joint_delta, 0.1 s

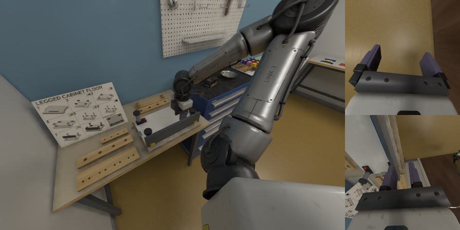R joints 31 147 -57 140 -61 52 141, 163 -495 1097, 0 0 -100, -61 79 0, 30. L joints 24 -11 138 48 6 8 140, 75 360 392, -31 44 -84, 93 31 -19, 94. Torso joints 336. Base. Head -85 44. Camera 167 -82 1490, 6 -72 -69, -100 -9 0

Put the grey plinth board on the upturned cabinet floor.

done
